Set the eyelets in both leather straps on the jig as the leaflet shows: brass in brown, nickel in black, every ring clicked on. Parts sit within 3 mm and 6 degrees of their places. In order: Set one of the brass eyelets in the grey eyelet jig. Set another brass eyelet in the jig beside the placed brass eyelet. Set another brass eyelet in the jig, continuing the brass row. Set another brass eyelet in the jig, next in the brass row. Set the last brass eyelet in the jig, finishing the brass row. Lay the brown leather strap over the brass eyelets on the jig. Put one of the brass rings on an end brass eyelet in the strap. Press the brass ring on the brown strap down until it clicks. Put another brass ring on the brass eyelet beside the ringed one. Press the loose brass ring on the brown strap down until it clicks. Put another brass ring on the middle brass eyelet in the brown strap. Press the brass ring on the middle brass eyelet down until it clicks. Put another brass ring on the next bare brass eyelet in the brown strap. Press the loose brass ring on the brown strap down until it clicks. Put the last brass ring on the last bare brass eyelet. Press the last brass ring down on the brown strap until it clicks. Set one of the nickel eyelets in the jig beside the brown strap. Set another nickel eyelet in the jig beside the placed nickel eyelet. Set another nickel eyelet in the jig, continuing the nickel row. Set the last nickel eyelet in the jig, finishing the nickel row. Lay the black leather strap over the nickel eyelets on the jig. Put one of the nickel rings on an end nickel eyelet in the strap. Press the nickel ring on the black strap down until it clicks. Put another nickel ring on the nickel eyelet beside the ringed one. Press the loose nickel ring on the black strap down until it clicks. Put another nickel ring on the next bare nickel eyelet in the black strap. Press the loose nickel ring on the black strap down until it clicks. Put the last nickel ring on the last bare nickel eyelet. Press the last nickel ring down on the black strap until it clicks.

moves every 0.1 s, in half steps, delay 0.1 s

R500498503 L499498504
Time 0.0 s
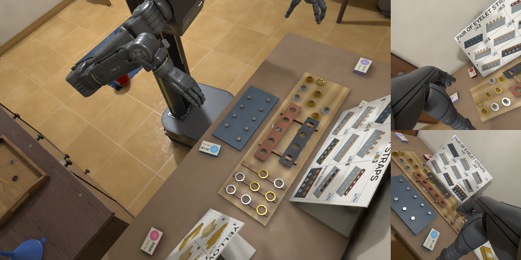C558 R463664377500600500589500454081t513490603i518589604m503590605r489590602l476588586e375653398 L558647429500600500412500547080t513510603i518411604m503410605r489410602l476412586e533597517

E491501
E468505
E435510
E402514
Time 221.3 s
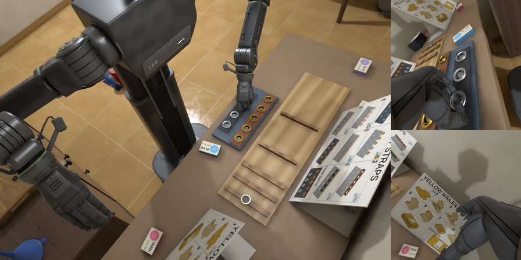C558 R421627284500600500573500432081t513490603i518589604m503590605r489590602l476588586e342615326 L506725406499600500514500599016t514480592i513437595m505464563r492466556l482467551e531641487

L502434476500504500500t499513500i500495497
L498424445500508500500t499504497i501503496
L495434403500510500500t500499496i501506496
L492456366500510500500t500496497
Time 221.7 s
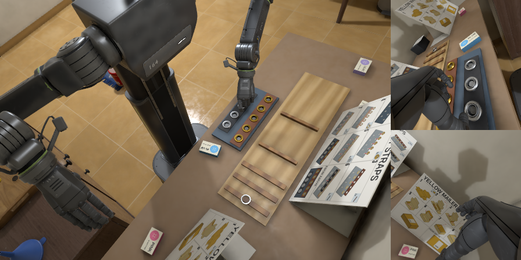C558 R422626284500600500573500432081t513490603i518589604m503590605r489590602l476588586e342614326 L506715400500600501516500599032t513491593i512430593m505464563r492466556l482467551e534638487

L490476345500512500500e523582374
L491490336500512500500e519580354
L491496335498512501500
L490500333497512499500
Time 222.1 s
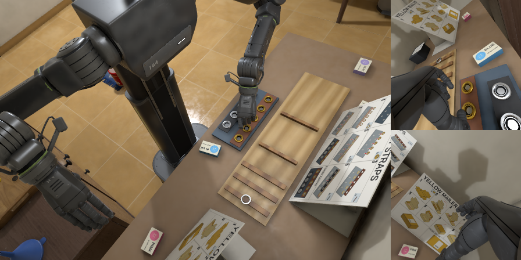C558 R422627284500600500573500432081t513490603i518589604m503590605r489590602l476588586e342614326 L505711375499600501523499597027t513488591i513433591m505464563r492466556l482467551e537650468

L490500333497512499500
L490500333497512499500
L491502335498512501500
L491504335498510501500
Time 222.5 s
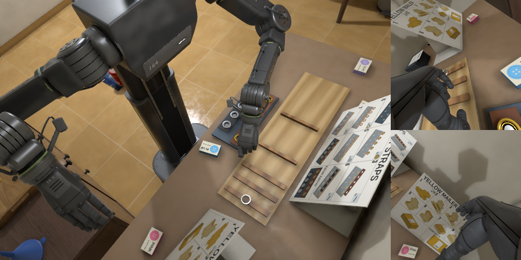C558 R422627284500600500573500432081t513490603i518589604m503590605r489590602l476588586e342615326 L503712347499600501530499595027t513488591i513433591m505464563r492466556l482467551e537658442

L491510336497510499500
L493516346497510499500
L494528365497510499500
L496538399497508499500
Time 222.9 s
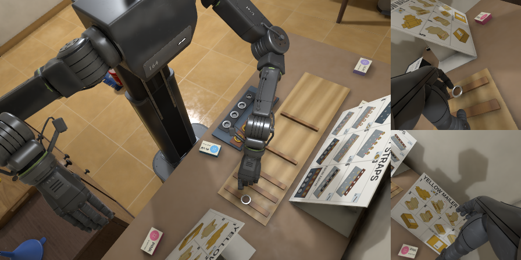C558 R422627284500600500573500432081t513490603i518589604m503590605r489590602l476588586e342615326 L501714320499600501536499593027t513488591i513433591m505464563r492466556l482467551e530658415

L497548437
L499544470497502499500
L503530490
hold
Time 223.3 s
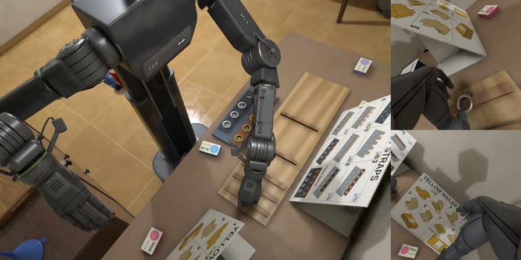C558 R421627284500600500573500432081t513490603i518589604m503590605r489590602l476588586e342615326 L500720309499600501539499592027t513488591i513433591m505464563r492466556l482467551e521657401

hold
hold
hold
L500500504
hold
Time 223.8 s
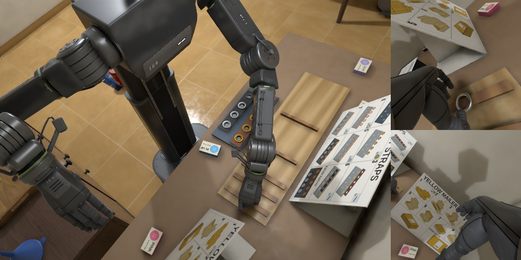C558 R422627284500600500573500432081t513490603i518589604m503590605r489590602l476588586e342615326 L501722309500600500539500592027t513488591i513433591m505464563r492466556l482467551e520657400

L500506504
L498520505
L498528505499500498500t501495500i501505500
L498530505
L500522504i501505500
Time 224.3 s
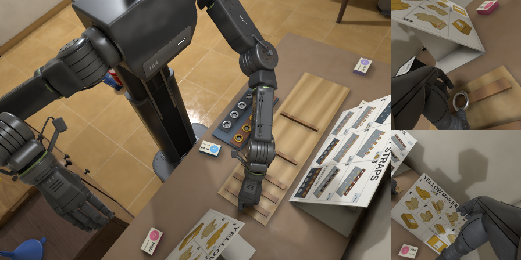C558 R422627284500600500573500432081t513490603i518589604m503590605r489590602l476588586e342615326 L500724309500600500539500592026t513487591i513434591m505464563r492466556l482467551e519658400

L499512503i500505500
Lt500499500i500505500
Lt500501500i501505500
Li500501500r500500499
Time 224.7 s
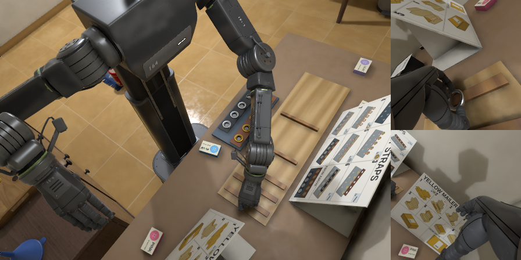C558 R422627284500600500573500432081t513490603i518589604m503590605r489590602l476588586e342615326 L500727309500600500539500592018t514483591i514440591m505464563r492466556l482467551e518659400

L501500502t500498499i501503499m500500498r500500498l501500498
Lt500494499i500504498m500500497r500500497
Li501505498
Lt500493499i501507498m500500497r500500498l501500498
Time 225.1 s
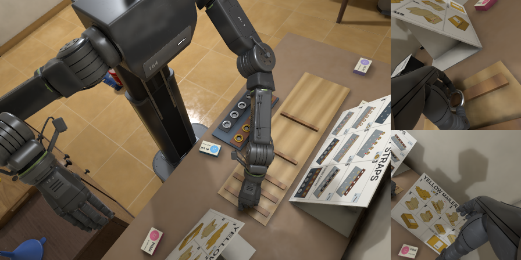C558 R422627284500600500573500432081t513490603i518589604m503590605r489590602l476588586e342615326 L500727309500600500539500592017t514483590i514441591m505463560r492466554l482467549e517659400

Li501508498m500500497r500500498l501500498
L499496503r500500498
L499488503m500500497r500500498l500500498
L500476504r500500498l500500498
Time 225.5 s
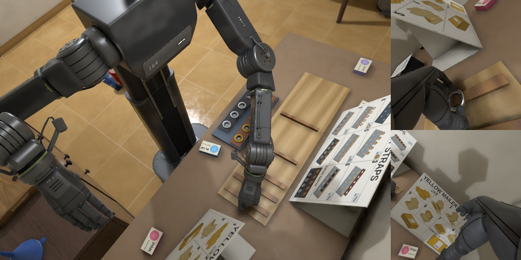C558 R422627284500600500573500432081t513490603i518589604m503590605r489590602l476588586e342615326 L500727309500600500539500592017t514483591i514441592m505463557r492466552l483467547e518658400

L501460502
L502442512498506501500m500500498r500500498l500500498e535482514
L504428528500514500500
L506428562500524500500
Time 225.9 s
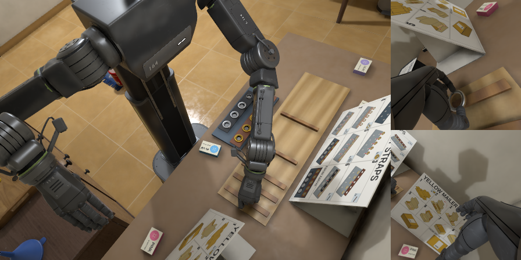C558 R422627284500600500573500432081t513490603i518589604m503590605r489590602l476588586e342615326 L501720310501600500540500592017t514483591i514442592m505463555r492467550l482467545e521657401

L511442603501534502500t501493497m500499498r500499499l500499499
L516460637501540502500
L517478658501542502500
L518492666501542502500
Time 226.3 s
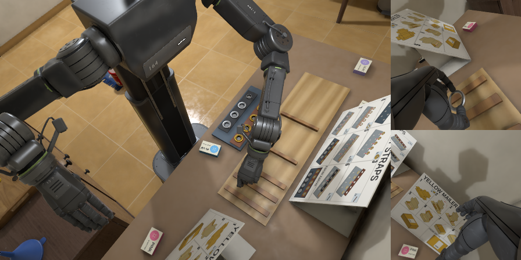C558 R422627284500600500573500432081t513490603i518589604m503590605r489590602l476588586e342615327 L503711326501600499556500583017t514482591i514442592m505462553r492466548l482466544e532655413

L518498666503542501500r499499499l500499499
L518502666503544501500
L518502666503544501500e536464623
L519504668501544502500e527458622
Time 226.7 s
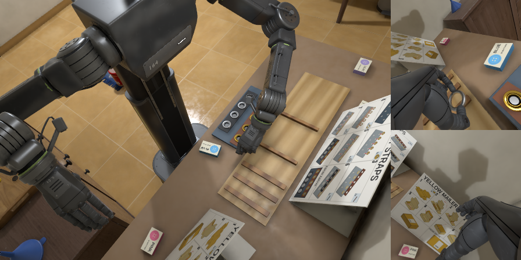C558 R422627284500600500573500432081t513490603i518589604m503590605r489590602l476588586e342615327 L506711349501600499572500569017t515482591i514442592m505462552r491465548l482466543e541652435

L517504669501542502500
L519504668503542501500
L519504668503542501500
L518506666503544501500
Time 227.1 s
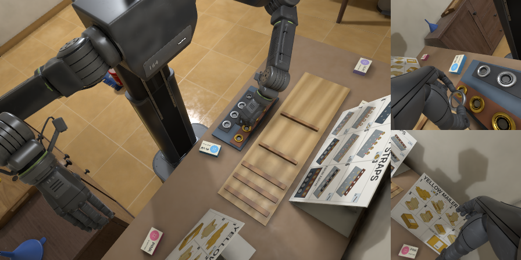C558 R422627284500600500573500432081t513490603i518589604m503590605r489590602l476588586e342615327 L509711376501600499586500550017t515482591i514442592m505462552r491465547l482465543e545645455

L518510664503544501500
L516518654503540501500
L515528635501536502500
L512538605501530502500
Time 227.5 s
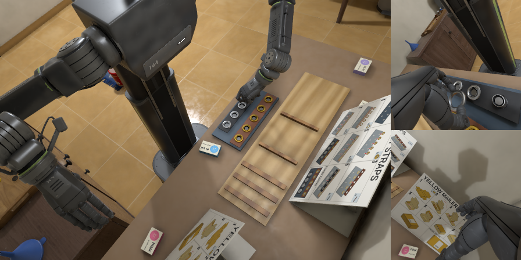C558 R422627284500600500573500432081t513490603i518589604m503590605r489590602l476588586e342615326 L513713406501600500597500526017t515482591i514442592m505462552r491465547l482465543e544636472

L507548568500524500500
L503542537502518499500
L501528515
hold
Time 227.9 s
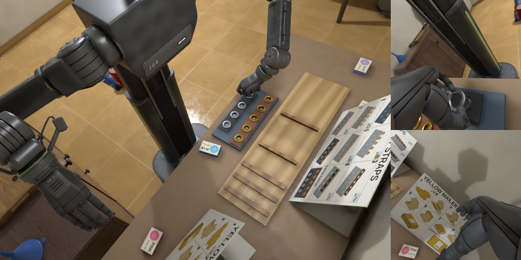C558 R422627284500600500573500432081t513490603i518589604m503590605r489590602l476588586e342615326 L514720417500600500599500513017t515482591i514442592m505462552r491465547l482465543e542635477

hold
L499500503500500500500
hold
hold
L498508501t499494497r500499499
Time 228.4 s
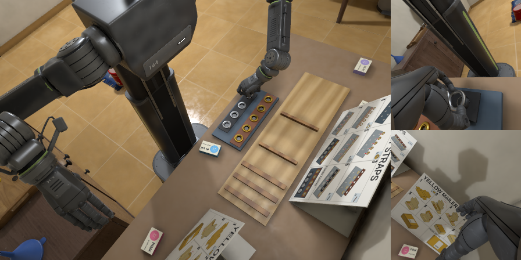C558 R422627284500600500573500432081t513490603i518589604m503590605r489590602l476588586e342615326 L514721417500600500599500512017t515482591i514442592m505462552r491465547l482465543e542635477

L496518500
L496522500
L496520501
L499516503
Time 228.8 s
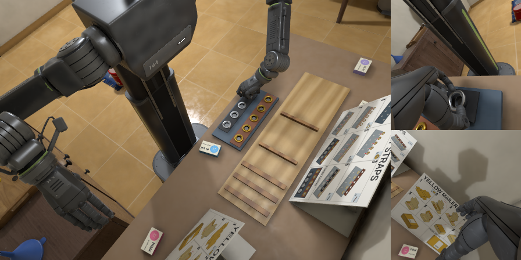C558 R422627284500600500573500432081t513490603i518589604m503590605r489590602l476588586e342615326 L514724417500600500599500512017t514482591i514441592m505462552r491464547l482465542e542637476

L499512503t499495498i501506498
L500508500t500498499i500502499
Lt500501500i500499500
Lt500502500i500499500
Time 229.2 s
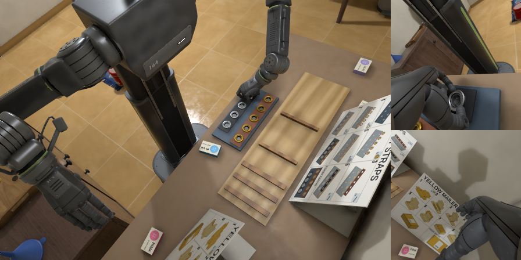C558 R422627284500600500573500432081t513490603i518589604m503590605r489590602l476588586e342615326 L514726417500600500599500512017t514482591i514441592m505462552r491464547l482465542e541638475

Lt500503500i500498500
Lt500503500i500498500
L499500503
Lt500499500i500498500m500501503r500501502l500500501
L499498503m500500505r500501503l500501504
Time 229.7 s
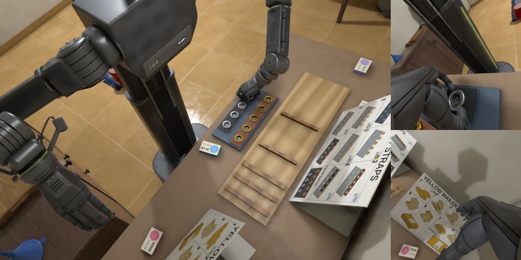C558 R422627284500600500573500432081t513490603i518589604m503590605r489590602l476588586e342615326 L514726417500600500599500512022t514485591i514438592m505462552r491464547l482465542e541638475

L501494502m500500506r500503504
L500490500i500500499m500500505r500501505l501501505
L500488500m500500505
L500488500m500501504r500500503l501501503
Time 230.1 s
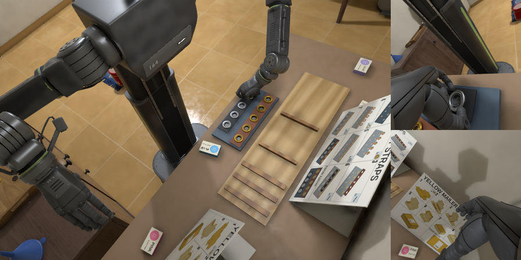C558 R422627284500600500573500432081t513490603i518589604m503590605r489590602l476588586e342615326 L514726417500600500599500512021t514484591i514437592m505463558r491466550l482466546e541638475

Ll500500501
Lm500500501r500500502l500500501
Ll500500501
L499498503t500497499i500503500
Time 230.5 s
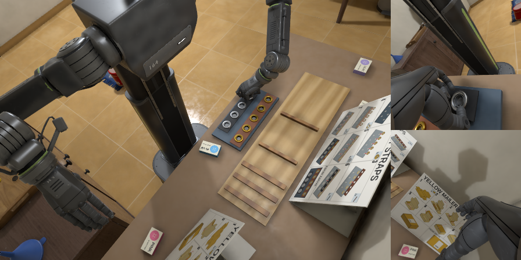C558 R422627284500600500573500432081t513490603i518589604m503590605r489590602l476588586e342615326 L514724417500600500599500512020t514484591i514438591m505464562r492467554l482467549e542637476

Lt500495499i500505500
hold
Lt500497500i500505500
Li500505500
Lt500498500
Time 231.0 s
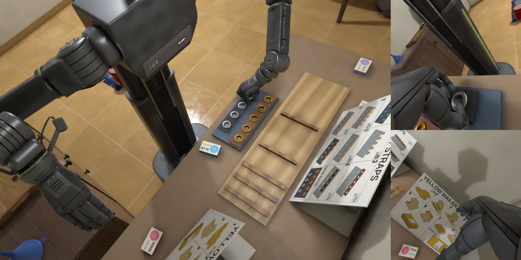C558 R422627284500600500573500432081t513490603i518589604m503590605r489590602l476588586e342615326 L514724417500600500599500512014t514479590i514442591m505463562r492466555l482467550e542637476

Lt500498500i500502500
Lt500497500
Lt500499499i500502499
Lt500499500i500501500
Li500502500
Lt501497499i501504499m500500498r500500499l500500499
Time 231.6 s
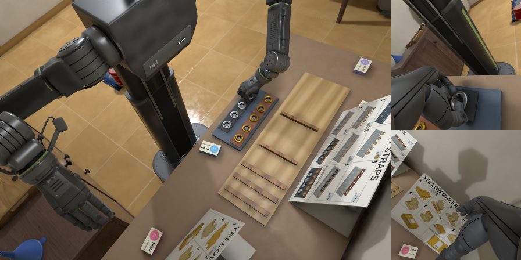C558 R422627284500600500573500432081t513490603i518589604m503590605r489590602l476588586e342615326 L514724417500600500599500512008t514476590i515447591m505463562r492466555l482467550e542637476

Lt501499500i500499500m499500500r500500501l501500500
Lm500500501
Lt500501501m500500501r500500501l500500501
hold
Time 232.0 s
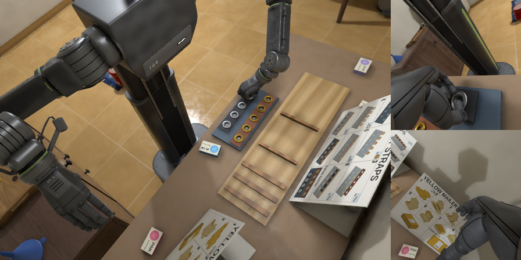C558 R422627284500600500573500432081t513490603i518589604m503590605r489590602l476588586e342615326 L514724417500600500599500512007t515475590i515446591m505463562r492466556l482467550e542637476

hold
L500504500
L500508500t500502500i500499500
L500510500
L500510500t500501500
L501510502
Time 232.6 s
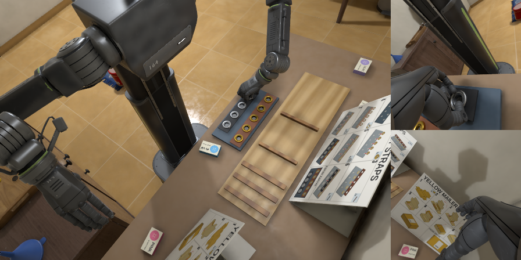C558 R422627284500600500573500432081t513490603i518589604m503590605r489590602l476588586e342615326 L514725416500600500599500512009t515476590i515446591m505463562r492466556l482467550e541638475

L501512502i499499501
L501514502
L499516503t499502501i499497502
L498518501
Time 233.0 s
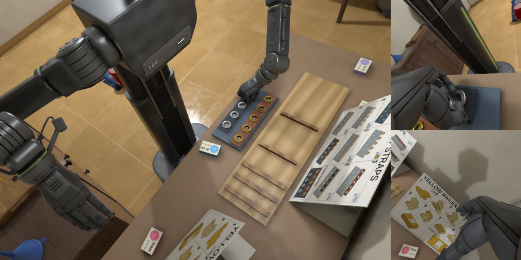C558 R421627284500600500573500432081t513490603i518589604m503590605r489590602l476588586e342614326 L514725416500600500599500512009t515476589i515445590m505463562r492466556l482467550e541638475

L500520500t499503502i499497503
L500522500i499496504
L501524502t499503503
Lt499503504i498495505
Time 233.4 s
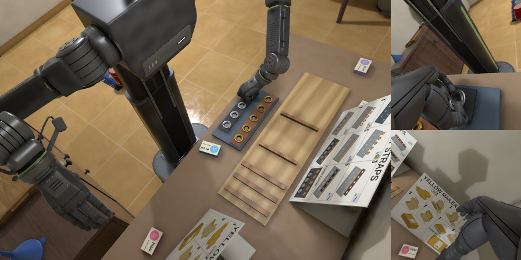C558 R421627284500600500573500432081t513490603i518589604m503590605r489590602l476588586e342614326 L514726416500600500599500512010t515477588i515445589m505463562r492466556l482467550e541638475

Li498494505
Li498493506
Lt499504505
Li498492506
Lt499504506i498492507
L501516502t498507506i497488507e503504490
L501504502t498508506i497487507
L501492502i497486506
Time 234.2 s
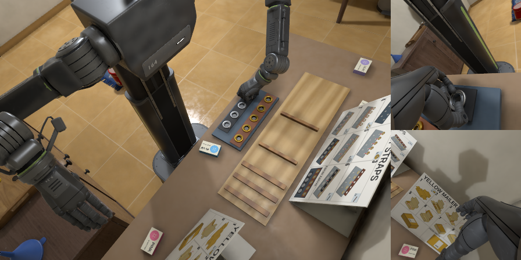C558 R421627284500600500573500432081t513490603i518589604m503590605r489590602l476588586e342615326 L514726416500600500599500512009t514477589i515446589m505463562r492466556l482467550e541638475

L501480502t498510505i497486506
L500458500t499508503i498487504
L500428500t500504500i501504497
L498398501t500508498i500496497
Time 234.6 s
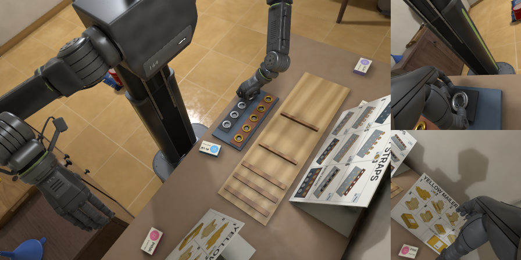C558 R422627284500600500573500432081t513490603i518589604m503590605r489590602l476588586e342615326 L514724417500600500599500512023t513484594i512433596m505463562r492466556l482467550e542636476

L499376503t500512504i500491504
L499368503t500514509i500483511
L499374503t501517510i500486510
L497392503t501514506i501491505
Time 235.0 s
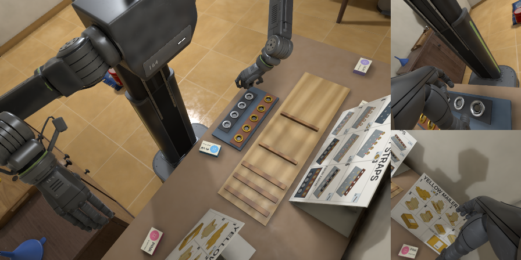C558 R422627284500600500573500432081t513490603i518589604m503590605r489590602l476588586e342614326 L514704416501600500599499512040t513496598i512423600m505463562r492466556l482467550e543627481

L499414503t500508501i500494500
L499442503t499504499
L499468503i500498499
hold
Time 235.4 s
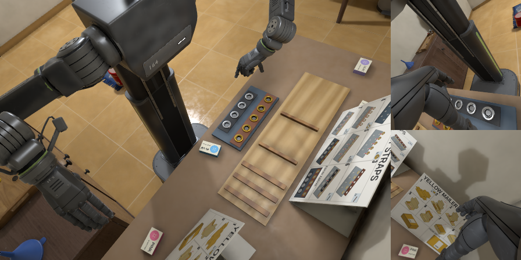C558 R422627284500600500573500432081t513490603i518589604m503590605r489590602l476588586e342614326 L514689417501600500599499512058t513509604i512412604m505463562r492466556l482467550e542620485

hold
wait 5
L497500503
hold
hold
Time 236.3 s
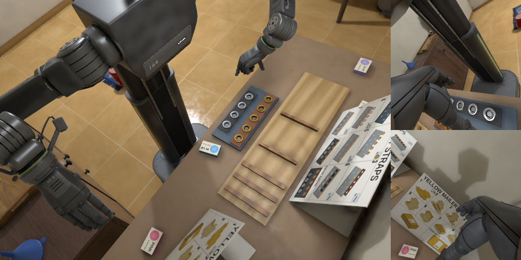C558 R422627284500600500573500432081t513490603i518589604m503590605r489590602l476588586e342614326 L514687416500600500599500512058t513510603i513415605m505463562r492466556l482467550e542619485

hold
hold
hold
hold
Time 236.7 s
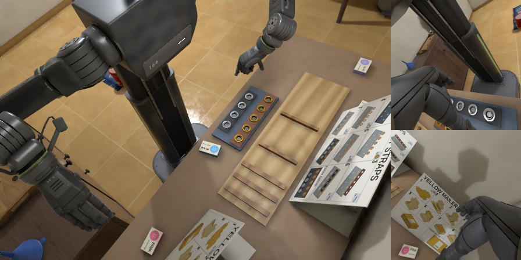C558 R422627284500600500573500432081t513490603i518589604m503590605r489590602l476588586e342614326 L514687417500600500599500512058t513510603i513415605m505463562r492466556l482467550e542619486

hold
hold
hold
hold
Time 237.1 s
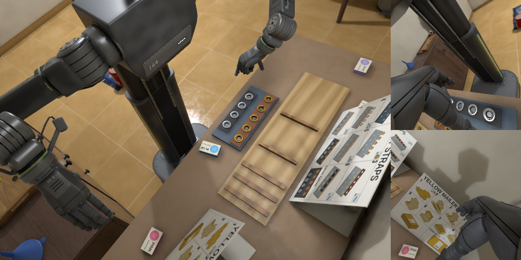C558 R422627284500600500573500432081t513490603i518589604m503590605r489590602l476588586e342614326 L514687417500600500599500512058t513510603i513415605m505463562r492466556l482467550e542619486

hold
hold
hold
hold
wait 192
done
